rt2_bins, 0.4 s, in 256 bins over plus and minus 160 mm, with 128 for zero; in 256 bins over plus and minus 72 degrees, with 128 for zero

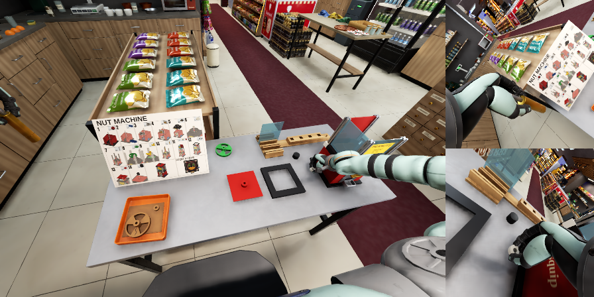R 437 -525 44, 0 0 -100, 96 -27 0, 14, tips 12 25 104, 18 53 106, 3 50 105. L 500 398 433, 0 0 -100, -97 26 0, 12, tips 13 -25 105, 18 -52 105, 3 -49 105. Base. Head -12 45. Camera 106 -17 671, 64 -15 -75, -21 -98 1

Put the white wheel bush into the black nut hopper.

0 128 148 158 128 128 138 254 128 128 128 128 128 128 128 128 128 128 128 128 128 128 128 255 128 128 128 128 128 128 128 128 128 128 128 128 128 128
